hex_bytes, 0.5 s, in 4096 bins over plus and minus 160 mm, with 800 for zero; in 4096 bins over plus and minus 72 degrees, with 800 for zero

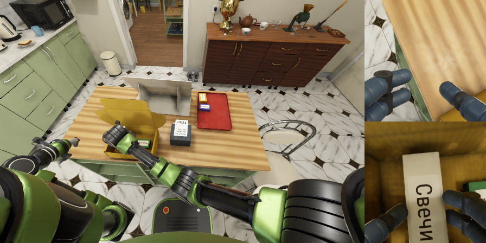R -329 682 359, 3 92 39, 100 -1 -7, 35, tips 0 -26 145, 12 26 147, -12 26 147. L -508 573 251, -33 85 40, 54 -17 82, 29, tips 0 24 146, 12 -23 146, -12 -23 147. Base. Head 0 54. Camera 745, 0 81 58, 100 0 0

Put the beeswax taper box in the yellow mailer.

7E4808838800800800D6A800800800800800800800800800800800800800800800C50800800800800800800800800800800800800800800
